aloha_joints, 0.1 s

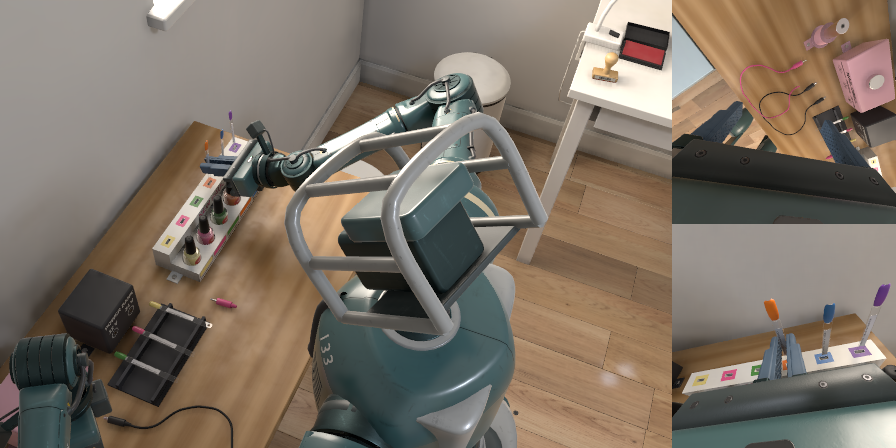R joints 48 81 -78 116 -15 -38 101, 526 -385 105, 94 -4 -34, -4 -100 0, 9. L joints 111 56 -93 116 -73 98 -74, 389 227 244, -1 -1 -100, 71 -70 0, 110. Torso joints 365. Base. Camera -20 518 1234, 19 -60 -78, -94 -35 5
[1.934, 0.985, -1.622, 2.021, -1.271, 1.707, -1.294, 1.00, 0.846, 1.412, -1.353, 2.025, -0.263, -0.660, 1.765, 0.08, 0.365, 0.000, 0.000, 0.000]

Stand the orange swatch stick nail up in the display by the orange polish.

[1.933, 0.985, -1.623, 2.022, -1.272, 1.706, -1.294, 1.00, 0.853, 1.403, -1.379, 2.013, -0.292, -0.662, 1.791, 0.06, 0.365, 0.000, 0.000, 0.000]
